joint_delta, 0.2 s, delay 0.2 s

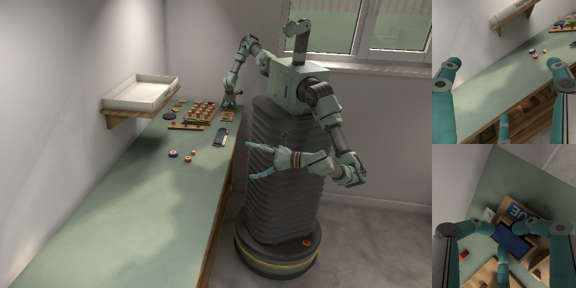R joints 26 107 -86 117 67 -60 -6, 102 -645 12, -18 -39 -90, 46 78 -43, 32, tips 0 -24 131, 21 10 130, -22 11 131. L joints -12 42 39 118 -93 78 -155, 408 358 240, 68 -71 -18, -71 -70 4, 142, tips 0 82 147, 71 -41 147, -71 -41 147. Torso joints 376. Base. Camera 919 1306 875, -30 -82 -48, -94 34 2

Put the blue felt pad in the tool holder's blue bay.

R500502500504499501502514t500493501i506507503m495505502 L500500501501500500500500 B500500500
